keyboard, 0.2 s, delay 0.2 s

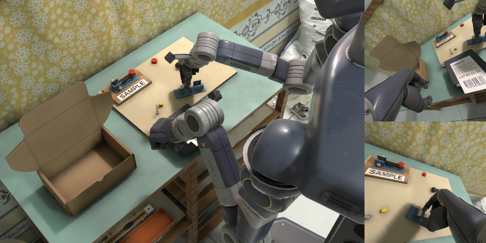R -19 999 985, -8 99 -15, -32 12 94, 5, tips 15 32 125, 16 60 125, 6 44 72, -10 40 65, -21 39 59. L -60 911 658, 0 100 0, 84 0 -54, 10, tips 15 -29 124, 16 -65 126, 6 -43 74, -10 -40 66, -21 -39 60. Base. Camera 1056, -2 77 63, 100 3 0

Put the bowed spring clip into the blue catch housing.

R> x4
